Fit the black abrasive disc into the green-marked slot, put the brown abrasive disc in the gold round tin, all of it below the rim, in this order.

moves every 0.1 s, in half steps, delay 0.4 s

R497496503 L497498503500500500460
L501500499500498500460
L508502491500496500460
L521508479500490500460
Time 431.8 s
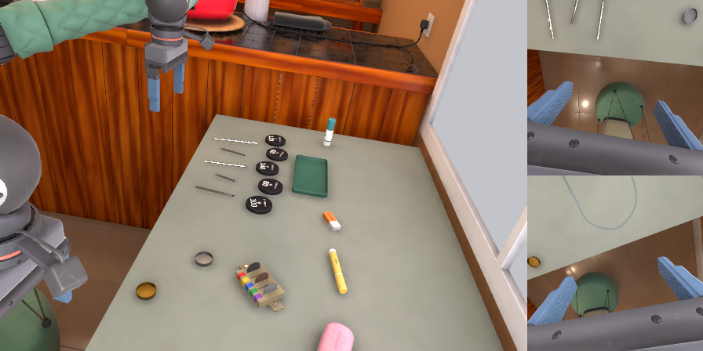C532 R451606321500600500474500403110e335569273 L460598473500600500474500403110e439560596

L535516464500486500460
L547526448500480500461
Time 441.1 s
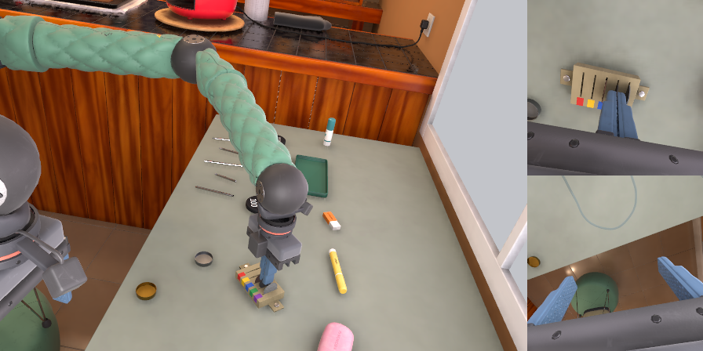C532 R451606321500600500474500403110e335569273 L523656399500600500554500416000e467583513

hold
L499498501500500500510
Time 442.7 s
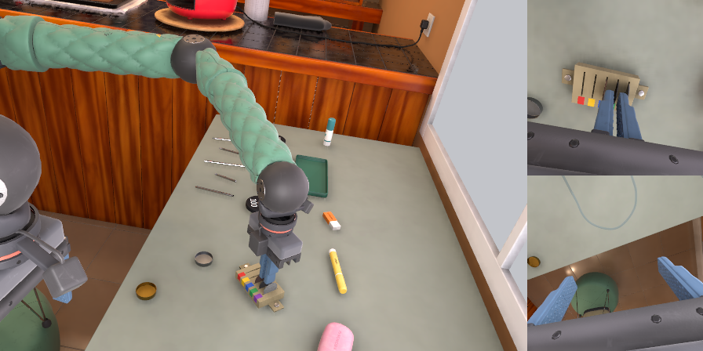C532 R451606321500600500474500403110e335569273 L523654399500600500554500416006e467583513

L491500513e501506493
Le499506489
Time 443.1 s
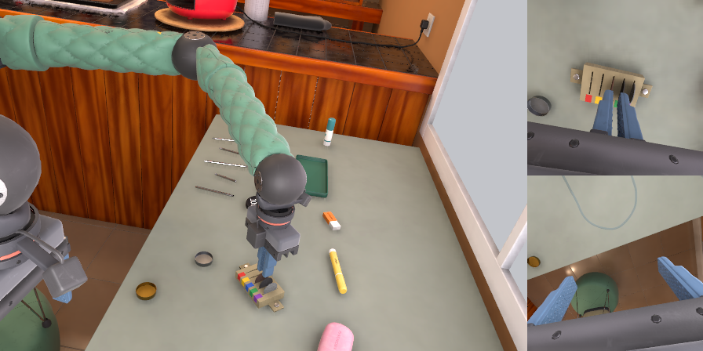C532 R451606321500600500474500403110e335569273 L521652402500600500554500416009e467581516

hold
hold
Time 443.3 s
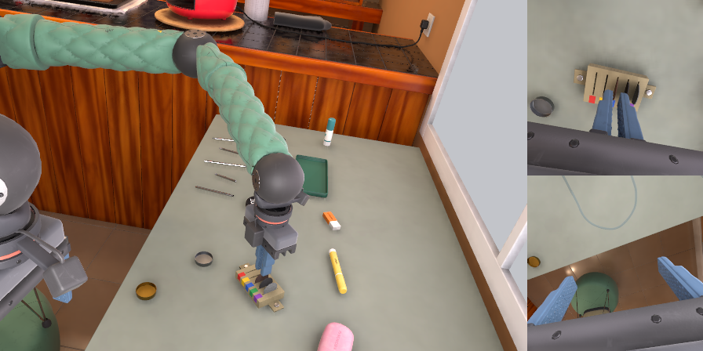C532 R451606321500600500474500403110e335569273 L520652402500600500554500416009e467581517

hold
L497504503
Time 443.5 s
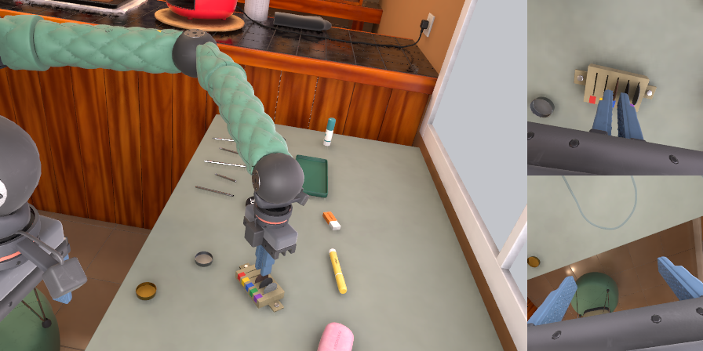C532 R451606321500600500474500403110e335569273 L521652402500600500554500416009e467581517

L499512501
L499516501
L499514501
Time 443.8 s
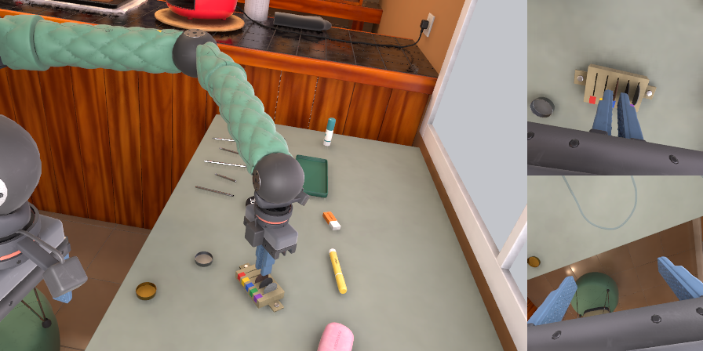C532 R451606321500600500474500403110e335569273 L521652402500600500554500416009e467580517

L499510501
L499506501
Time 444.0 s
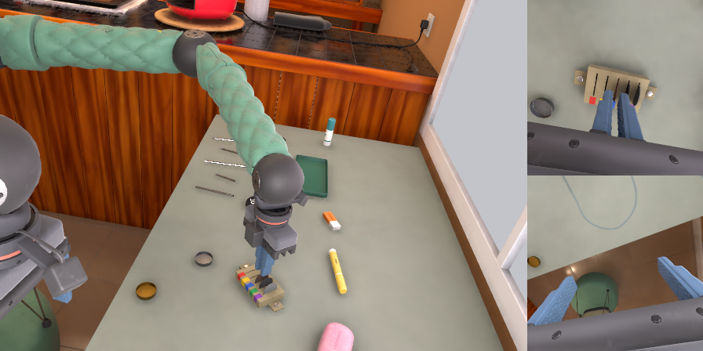C532 R451606321500600500474500403110e335569273 L520653402500600500554500416009e467581517

hold
hold
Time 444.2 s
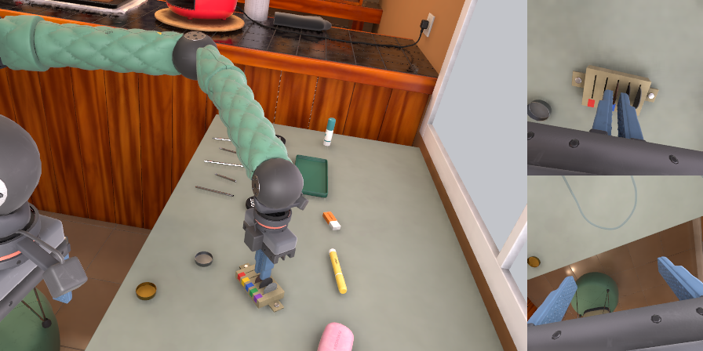C532 R451606321500600500474500403110e335569273 L520656402500600500554500416009e467583517

L497498503499500499491
hold
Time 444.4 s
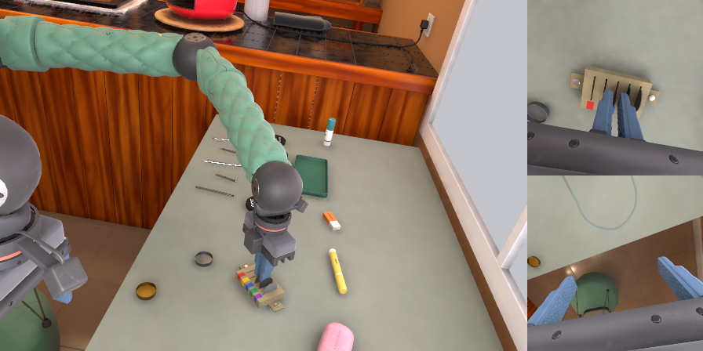C532 R451606321500600500474500403110e335569273 L520657402500600500554500416009e467583517

hold
hold
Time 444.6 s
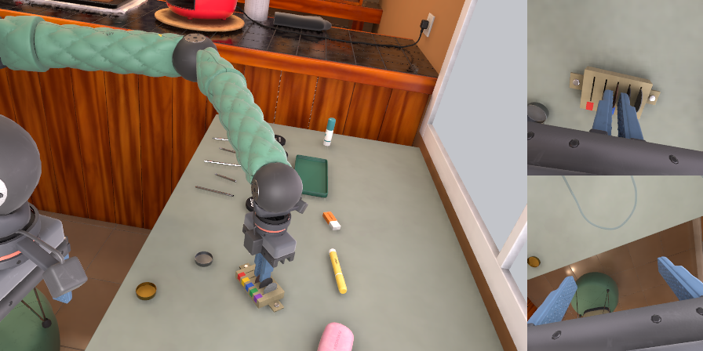C532 R451606321500600500474500403110e335569273 L520657402500600500554500416009e467583517

hold
hold
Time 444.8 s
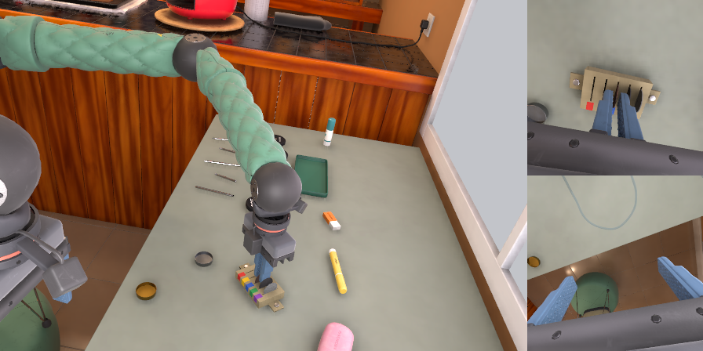C532 R451606321500600500474500403110e335569273 L520657402501600500554500416002e467583517

L500492503
L500488503
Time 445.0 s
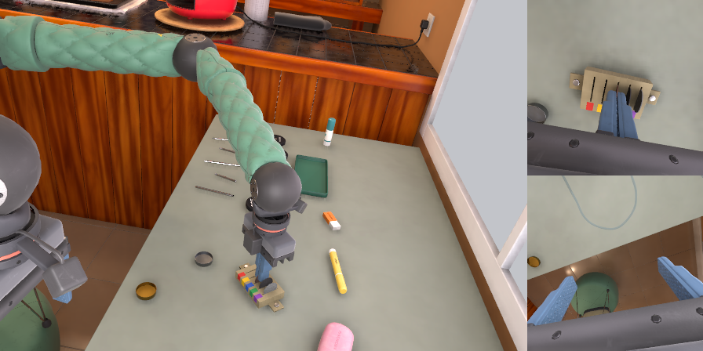C532 R451606321500600500474500403110e335569273 L520657402501600500554499416000e467583517

L497482503
L497476503
L497464503
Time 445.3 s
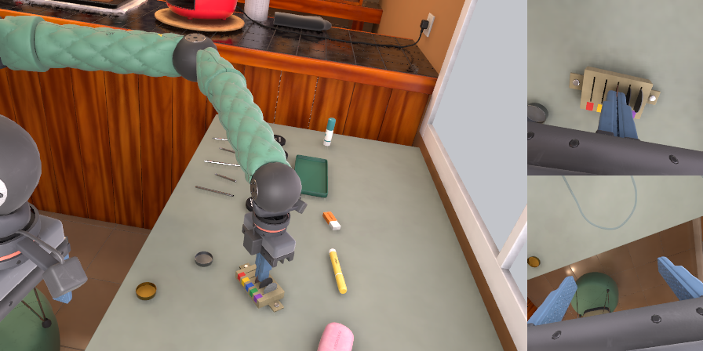C532 R451606321500600500474500403110e335569273 L521657402501600500554499416000e467583517

L496454502
L486452498493506499500e500488497
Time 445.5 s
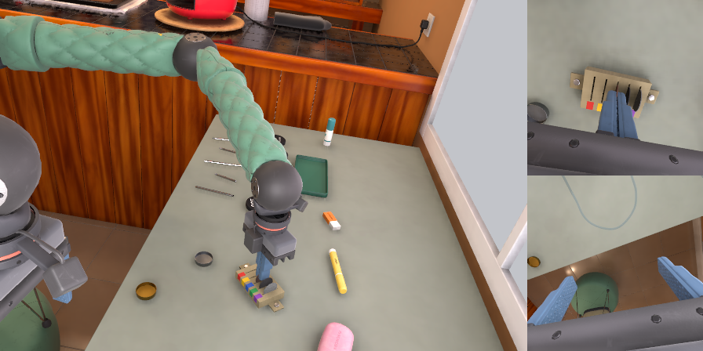C532 R451606321500600500474500403110e335569273 L521656402501600500554499416000e467583517

L471460496486514498500
L452474497480520498500
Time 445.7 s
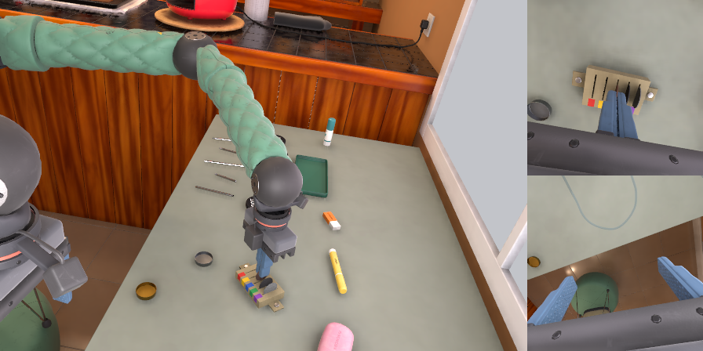C532 R451606321500600500474500403110e335569273 L521653402501600500554500416000e467582517

L436488497479524497500
L429496493477526496500
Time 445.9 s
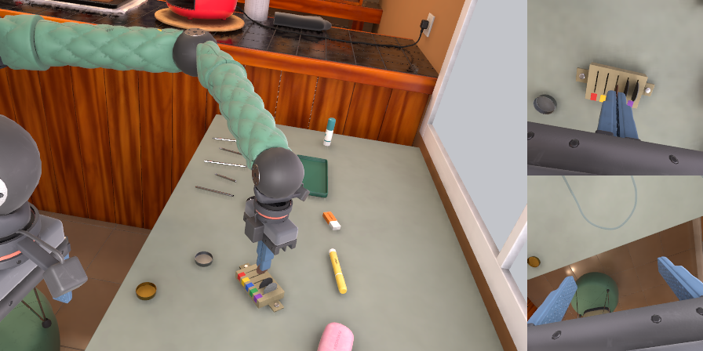C532 R451606321500600500474500403110e335569273 L519647402501600498553498415001e467579519

L424498492474528496500e498530547
L422498492473528497500e497532548
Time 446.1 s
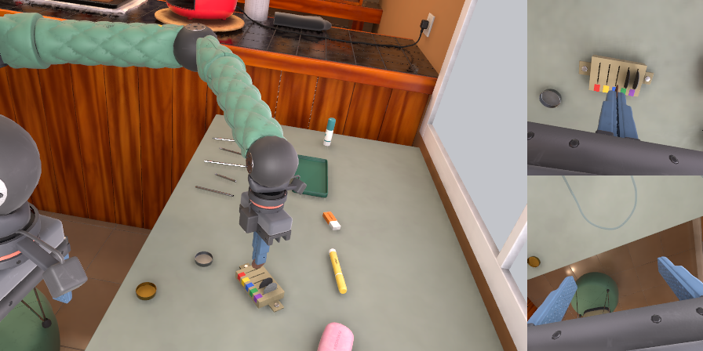C532 R451606321500600500474500403110e335569273 L516645401502600493548493413000e467578521

L423498493474528496500
L420500493474528496500
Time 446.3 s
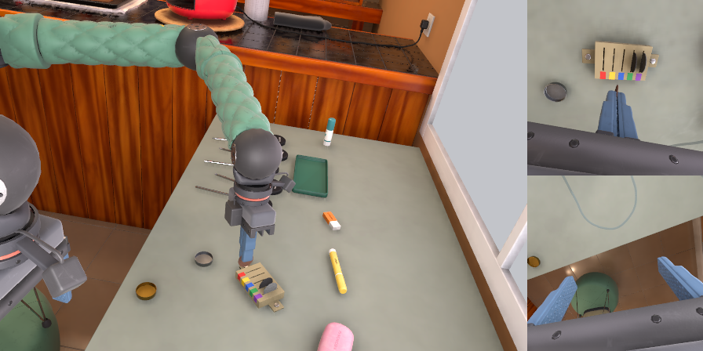C532 R451606321500600500474500403110e335569273 L509644401502599485540485409000e467580528

L422498492474526496500
L419500492473528497500e495544533
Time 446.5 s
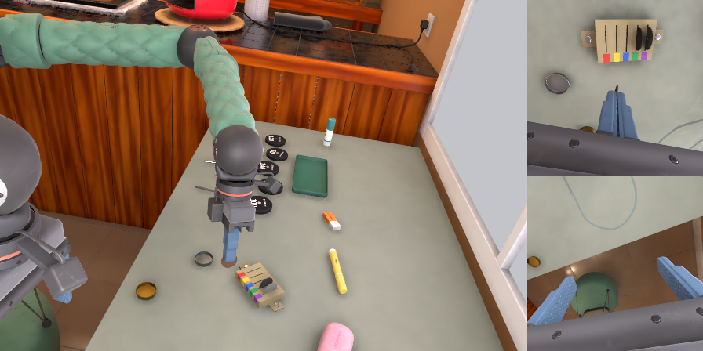C532 R451606321500600500474500403110e335569273 L499644399501596473527474408000e466583537

L420502490473528497500
L423510493473528497500
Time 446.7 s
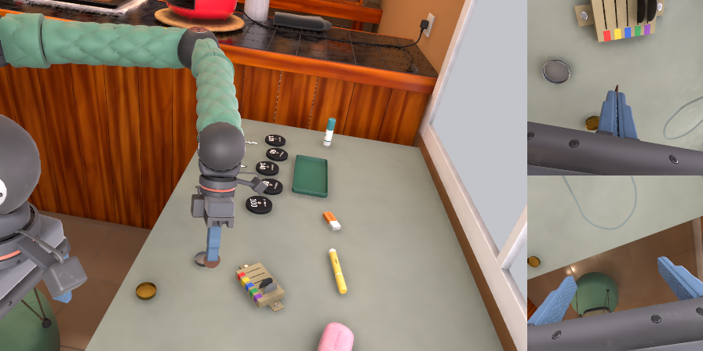C532 R451606321500600500474500403110e335569273 L493645399501594466520467408000e466585540

L429518490474526496500
L444532488477524496500
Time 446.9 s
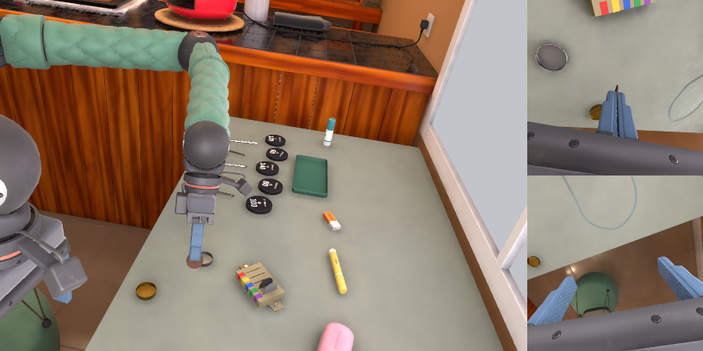C532 R451606321500600500474500403110e335569273 L483645397497590456507456411000e465590547

L458540484479524497500
L477536490487514499500e496550496
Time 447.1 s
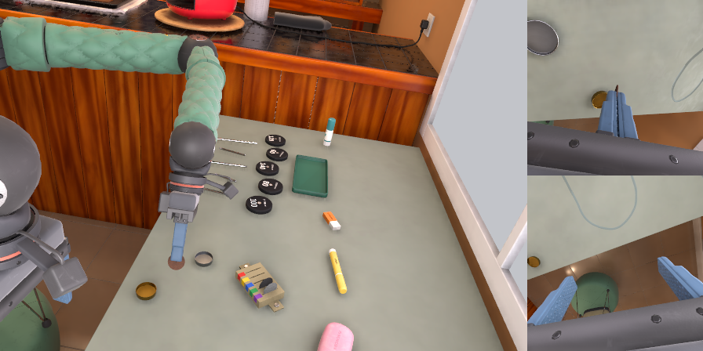C532 R451606321500600500474500403110e335570273 L476645396495586449500449414000e464592549

L490524496494506500500e498526493
R497496503 L496508499
